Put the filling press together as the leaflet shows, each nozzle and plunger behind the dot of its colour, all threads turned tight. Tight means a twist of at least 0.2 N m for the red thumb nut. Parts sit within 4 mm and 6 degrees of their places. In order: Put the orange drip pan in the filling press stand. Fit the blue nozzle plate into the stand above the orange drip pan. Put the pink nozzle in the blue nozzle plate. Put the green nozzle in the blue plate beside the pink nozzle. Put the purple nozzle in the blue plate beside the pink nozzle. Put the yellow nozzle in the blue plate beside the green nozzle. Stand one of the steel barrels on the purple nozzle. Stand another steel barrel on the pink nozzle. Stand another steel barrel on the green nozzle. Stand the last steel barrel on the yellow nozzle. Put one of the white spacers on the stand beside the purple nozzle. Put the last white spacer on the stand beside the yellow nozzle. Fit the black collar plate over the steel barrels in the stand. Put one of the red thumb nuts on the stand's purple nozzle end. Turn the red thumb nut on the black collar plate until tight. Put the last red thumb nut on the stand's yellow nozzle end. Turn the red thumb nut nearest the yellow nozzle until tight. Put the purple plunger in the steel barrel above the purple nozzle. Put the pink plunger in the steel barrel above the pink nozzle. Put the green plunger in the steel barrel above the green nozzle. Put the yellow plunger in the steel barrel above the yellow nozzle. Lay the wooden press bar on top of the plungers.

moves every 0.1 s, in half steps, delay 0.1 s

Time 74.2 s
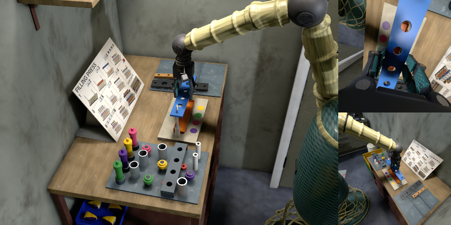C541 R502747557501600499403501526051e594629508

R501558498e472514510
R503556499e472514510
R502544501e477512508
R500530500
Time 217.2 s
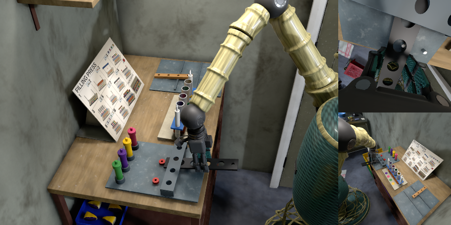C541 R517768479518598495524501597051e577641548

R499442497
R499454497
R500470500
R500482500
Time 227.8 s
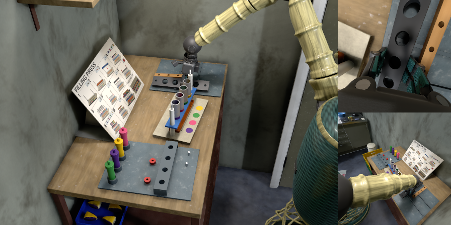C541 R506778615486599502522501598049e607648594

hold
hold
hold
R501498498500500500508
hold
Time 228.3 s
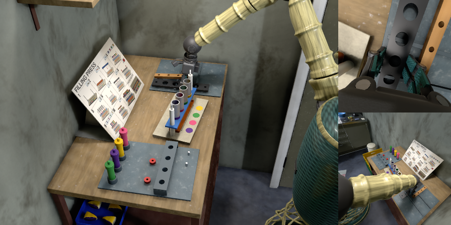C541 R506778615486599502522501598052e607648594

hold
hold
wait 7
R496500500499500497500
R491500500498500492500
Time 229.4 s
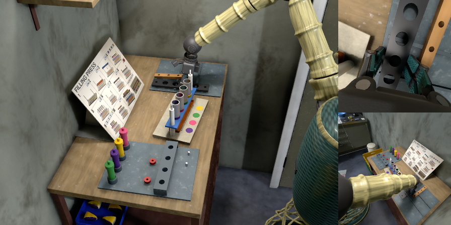C541 R506778615486599502522501598060e607648594

R487500502498500490500
R487498502498500490500
R490498502498500490500
R490498502498500490500
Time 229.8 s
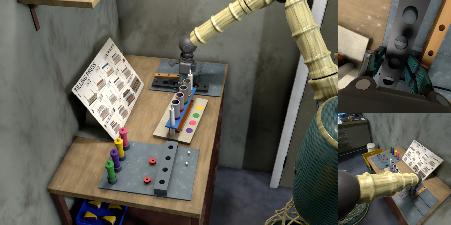C541 R504778615492600500522501598060e603650594

R491500500498500490500
R494500499
R497498501499500497500
hold
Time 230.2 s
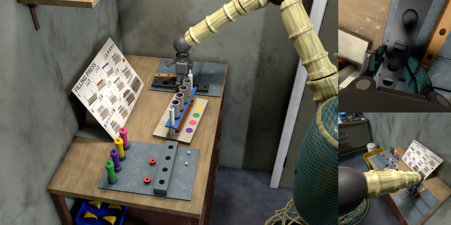C541 R502778615499600499522501598060e598652594

hold
R501500498500500500483
hold
hold
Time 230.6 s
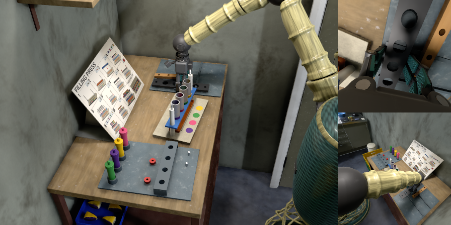C541 R502778616500600499522501598059e598652594

hold
hold
hold
R497476489500492500500
R493452478500482500500e522488498
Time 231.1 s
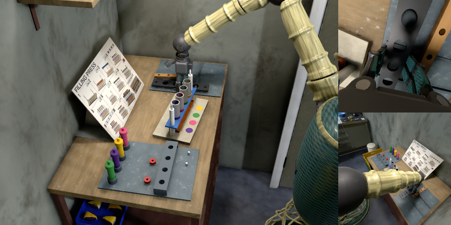C541 R502778615500600499521501598051e598652594

R490428468502472501500e529482497
R488412462500466500500
R488408459500464500500
R488408459500464500500
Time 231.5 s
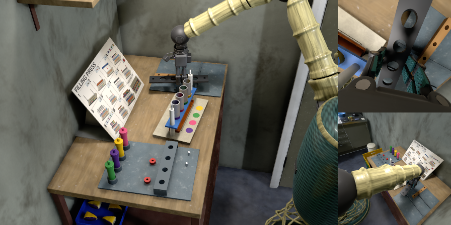C541 R500761608500600499499501600051e604648593

R488408459500464500500
R488408459500464500500
R488414459498464499500e519492499
R488422459498464499500e514496503
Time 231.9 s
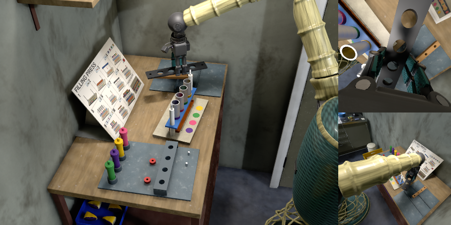C541 R497741600500600500471500596051e609644590

R487438461500464500500
R488454459499464502500
R489470458497464501500
R489484460500466500500
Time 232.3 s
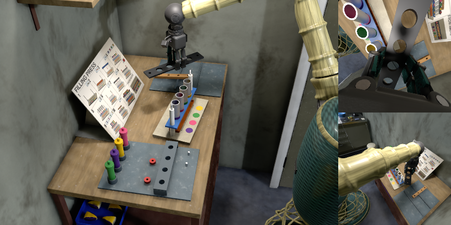C541 R495729591500600499445500584051e611643590

R488496462500464500500
R488502459500464500500
R488506459500464500500
R488506459498464499500
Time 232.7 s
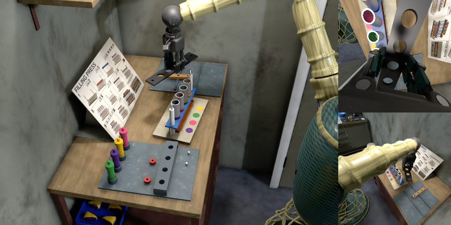C541 R492728582500600500424500565051e609644590

R489504460497466501500
R490504463499468502500
R491504470500474500500
R493502476500480500500e489512508
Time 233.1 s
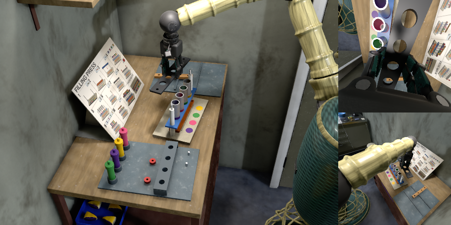C541 R490729574500600499410501544051e606646591

R495502484499486502500e495510509
R499500493499492502500
R500498496
hold
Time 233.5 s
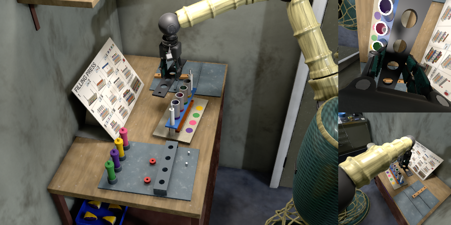C541 R489730571500600499406500535051e604647592

hold
hold
hold
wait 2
R517500484501498498500
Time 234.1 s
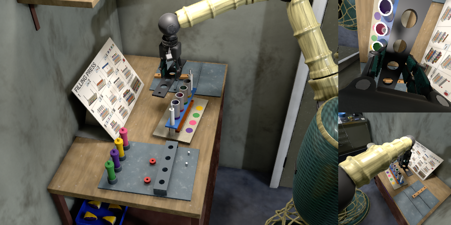C541 R489730571500600499406500535051e604647592

R538500468
R547496459
R546496461
R533508472
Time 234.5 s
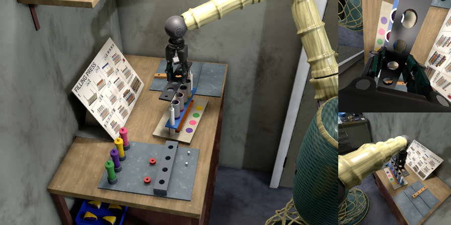C541 R495730565500600500406500535051e609644590

R520518484
R509520491
R502518496
R500512500
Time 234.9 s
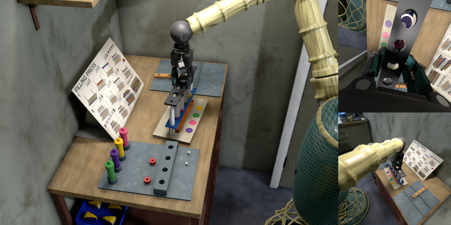C541 R501733561500600500406501535051e612643590

R500508500
R501504498
hold
hold
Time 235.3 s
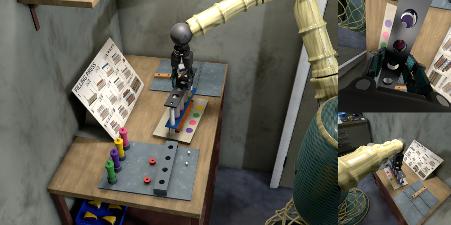C541 R501735561501600500406501535051e611643590

hold
R501510498
R499522497502498501500e490506506
R498524499e490508506
R500520500
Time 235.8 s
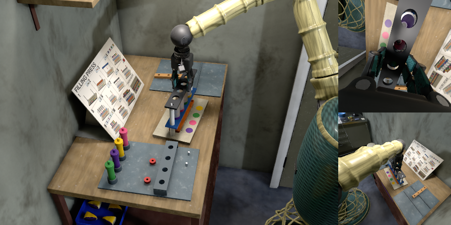C541 R501738561500600500406500534051e610644591

R501514498
R501510498
hold
hold
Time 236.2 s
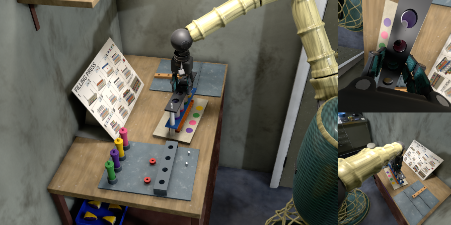C541 R500741561500600501406500534051e609645591

R500500500500500500500
hold
hold
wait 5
R500498500500500500510
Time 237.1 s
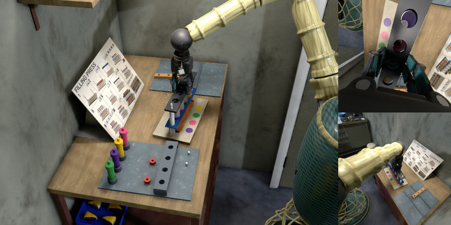C541 R500741561500600501406500534051e609645591

R500500500500500500508
hold
hold
hold
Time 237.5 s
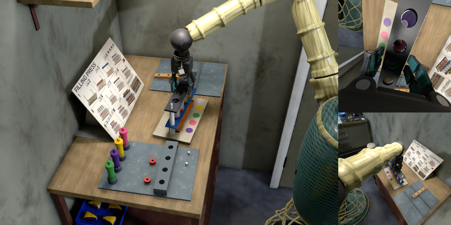C541 R500741561500600500406500534061e609645591

hold
hold
hold
R501478498
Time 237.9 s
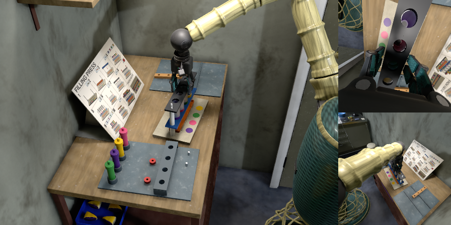C541 R500741561500600501406500534059e609645591

R500458496
R498456487500504500500
R491464479500512500500
R480472462500522500500
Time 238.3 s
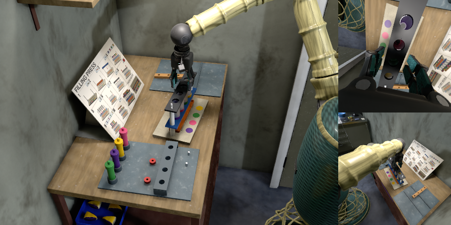C541 R500735561500600500406500535059e611643590

R473476445500530500500
R468478433500534500500
R467478430500536500480e466480436
R468478433500536500500
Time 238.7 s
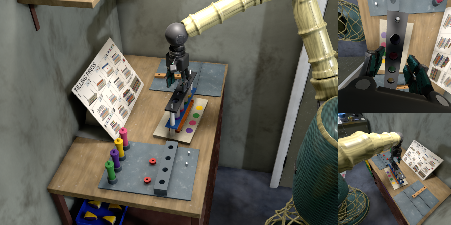C541 R495729549500600500416500554059e606638578

R470480434500536500500
R468486433500536500500
R466496432499536502500
R468514433499536502500
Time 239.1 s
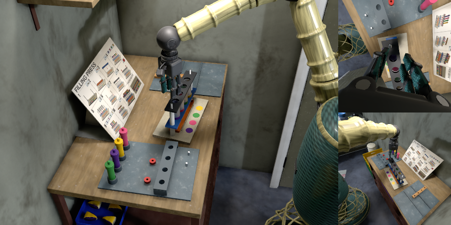C541 R489725536501600500432500573039e599634562

R470530434500536500500
R468548433500536500500
R468564433499536502500
R470574437499536502500
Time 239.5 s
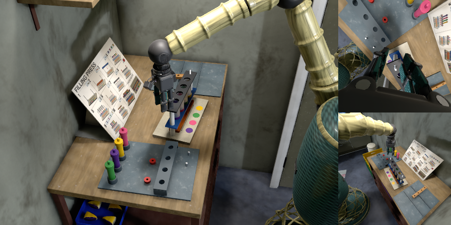C541 R480731519501600500458500591039e589633546

R470578437500536500500
R469578436500534500500e445526437
R470580437499534502500e449528439
R473578440501532503500e452530436
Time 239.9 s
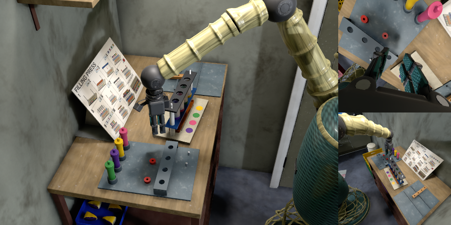C541 R473748505501600500485500599039e577638531

R476574444501530503500e453532439
R481566458499522502500e463530455
R489556478499512502500
R497538494
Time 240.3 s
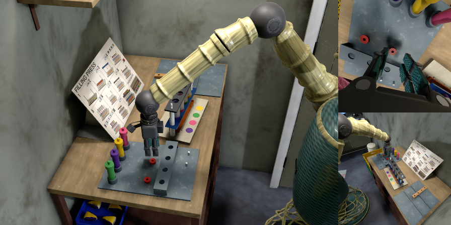C541 R468764493501600500507500600039e567645518

R499520497
R501510498500500500500
hold
hold
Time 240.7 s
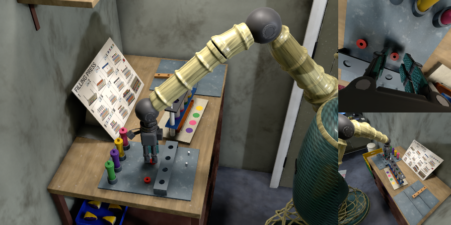C541 R467770492500600500509500600039e565647516

hold
hold
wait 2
R502516501
R502534501499500502500
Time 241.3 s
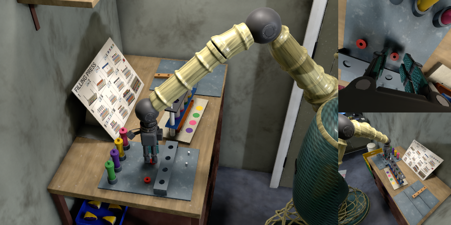C541 R467771492500600500509500600039e565647516

R502536501
R502524501
R503516499
R501512498
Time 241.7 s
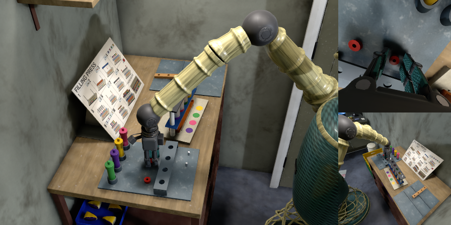C541 R467777492499600499509501600039e562650516

R500506500
hold
R500498500500500500479
hold
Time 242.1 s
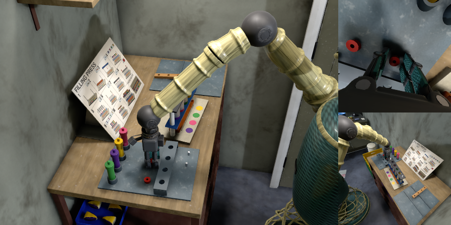C541 R468778492500600500509501600039e562650516

hold
hold
hold
hold
R500472500
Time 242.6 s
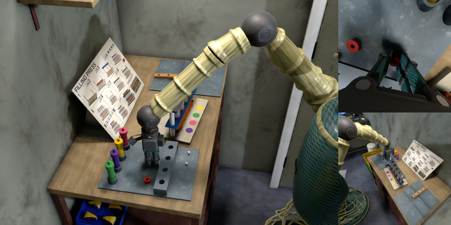C541 R468778492500600500509501600022e562650516

R500442500
R504414502
R504398505
R508394515
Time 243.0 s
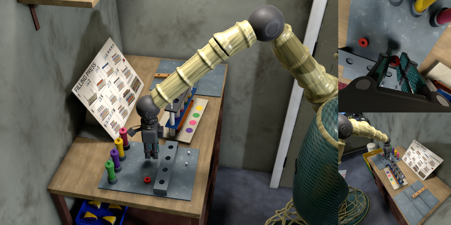C541 R468764493499600500509501600022e567646517

R514398525
R519414533
R521434534
R518452530
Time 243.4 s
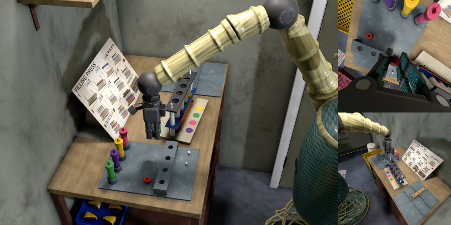C541 R471745498499600499509501600022e577638521

R517460532
R526456548e537480538
R538450565
R546458579
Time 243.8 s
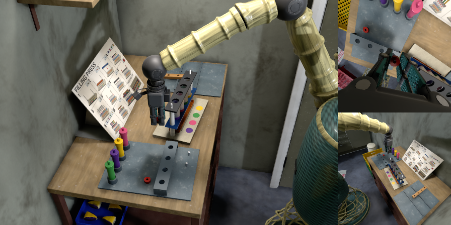C541 R476734508499600500509501600022e585633527

R549474583
R539490571
R531500557
R521502536
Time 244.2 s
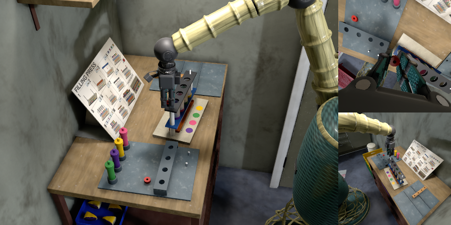C541 R486729525499600499509501600022e596628538

R512502520
R506502510
R501500503
hold
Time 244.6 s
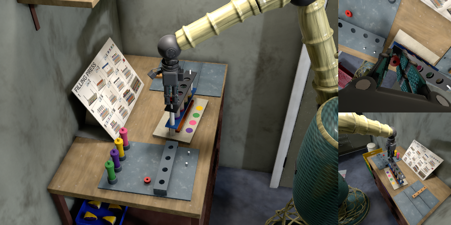C541 R489730529500600499509501600022e599628541

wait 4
R501502498
R500506500
R502510501
R502512501500502500500
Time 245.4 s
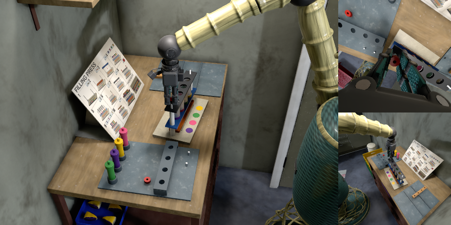C541 R489730529500600500509500600022e599628541

R500510500
R500510500
R500512500
R501512498
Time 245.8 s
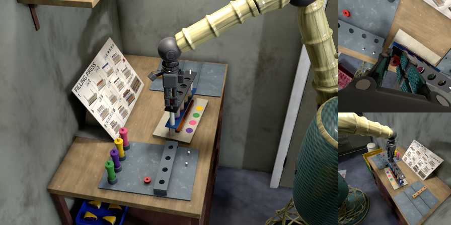C541 R489732529499600500510500600022e599628540

R501510498
R501510498
R501510498
R500508500
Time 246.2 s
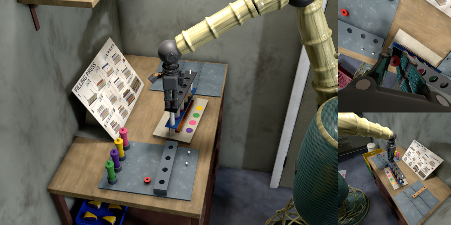C541 R489735529499600500510500600022e598628540

hold
R501500498
hold
hold
R501500498500500500510
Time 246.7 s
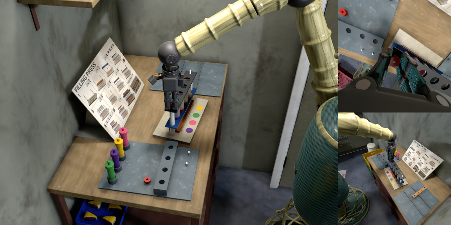C541 R488736529500600500510500600022e597629540

R501500498500500500508
hold
hold
R501498503500498500500
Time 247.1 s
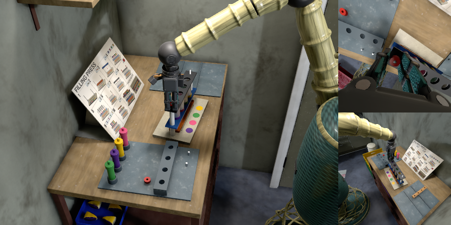C541 R489736529500600500510500600030e597629540

R501498507500496500500
R491500509500494500500
R469500506500494500500
R460500499500494500500
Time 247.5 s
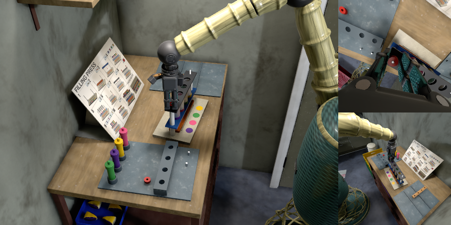C541 R488736530500600499507501600031e597629542

R474502489500494500500
R504500484500494500500
R533498488502494501500
R548498494502494501500
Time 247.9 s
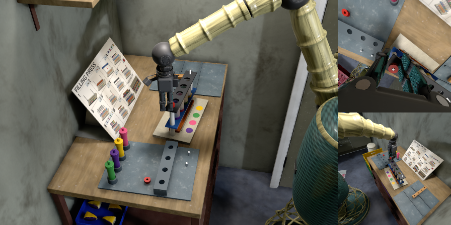C541 R484736528500600500501500600030e593631542

R555498495500496500500e543482516
R544498503498496499500e536488522
R525498513498494499500e519496519
R497498514500494500500
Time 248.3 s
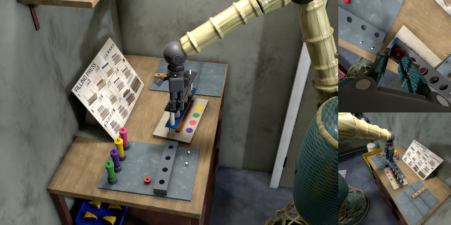C541 R493736529499600500498500600030e601627544

R468500508500494500500
R450502500501494498500
R444502499501494498500
R456502493500494500500
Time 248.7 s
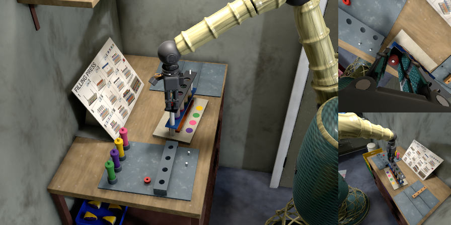C541 R487736530500600500492500600031e597630546

R479500484501494503500
R506500485501494503500
R533500493500494500500
R549498501500494500500
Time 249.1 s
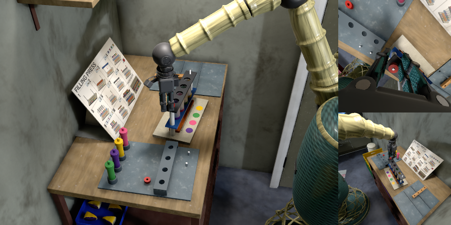C541 R484736528500600500487500599031e593631545

R555498502500496500500
R544498507500496500500
R522498514498494499500
R494498515498494499500
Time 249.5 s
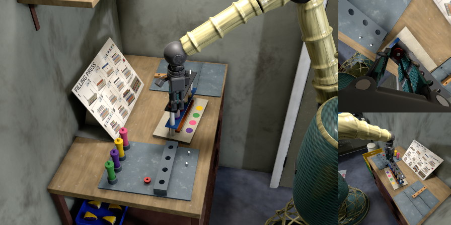C541 R494736529499600500483500599030e601628547

R468500505501494498500
R452502492501494498500
R444502490500496500500
R458502489500494500500
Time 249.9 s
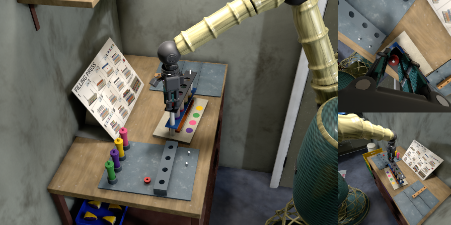C541 R487736530500600499479501598030e596631549

R482500483502494501500e484506496
R508500481501494503500
R532500495501494503500
R550498508500494500500
